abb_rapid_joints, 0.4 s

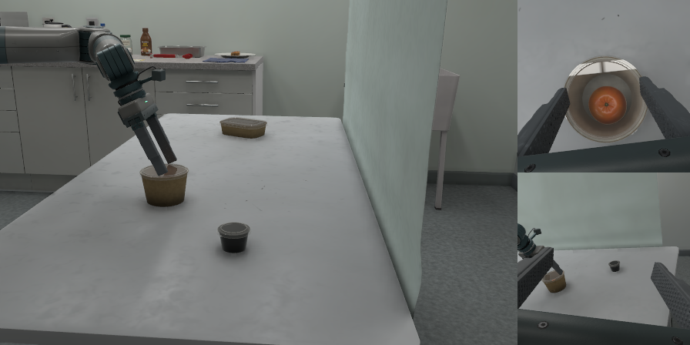R joints 34 13 -5 136 -113 77 17, 545 -31 332, 46 89 -7, 82 -45 -36, 128. L joints 73 87 -77 117 -116 78 71, 519 592 95, 32 25 -91, 62 -79 0, 92. Torso joints 598. Camera 1454 -160 435, -62 73 -29, 76 65 1
T_ROB_R: MoveAbsJ [34.0,13.1,-5.2,136.4,-112.9,77.5,17.4], vmax, fine, tool0;
T_ROB_R: g_MoveTo 128.0;
T_ROB_L: MoveAbsJ [73.3,86.7,-77.5,116.7,-115.7,77.9,71.1], vmax, fine, tool0;
T_ROB_L: g_MoveTo 92.0;
Set_torso [598.2];

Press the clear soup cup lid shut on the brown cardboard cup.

T_ROB_R: MoveAbsJ [34.2,12.9,-5.6,135.8,-113.2,77.5,17.3], vmax, fine, tool0;
T_ROB_L: MoveAbsJ [70.5,85.9,-79.3,115.3,-117.9,74.2,72.1], vmax, fine, tool0;
Set_torso [597.3];
